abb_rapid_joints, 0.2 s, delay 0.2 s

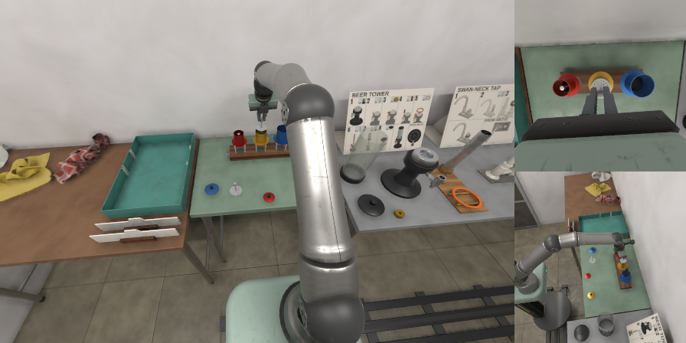R joints -2 45 5 63 -5 57 4, 747 54 214, 26 1 -97, 5 -100 0, 11. Torso joints 516. Base. Camera 9 143 724, 64 -6 -76, -9 -100 0
MoveAbsJ [-2.1,45.4,4.6,62.9,-4.5,56.7,3.8], vmax, fine, tool0;
g_MoveTo 11.4;
Set_torso [516.3];
Set_base [0.0,0.0,0.0];

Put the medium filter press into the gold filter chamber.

MoveAbsJ [-2.2,46.6,4.4,65.4,-4.6,53.1,4.1], vmax, fine, tool0;
g_MoveTo 6.3;
Set_base [0.0,-0.1,0.0];
